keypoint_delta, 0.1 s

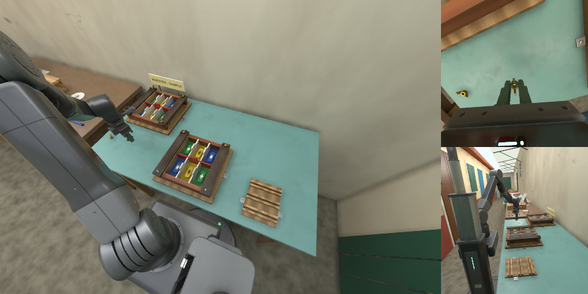R -479 629 476, -1 100 0, 79 0 -61, 16. Base. Head -68 56. Camera 710, 0 83 56, 100 0 0

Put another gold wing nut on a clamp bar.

R541488459513500490489499511 B500500500 E500500
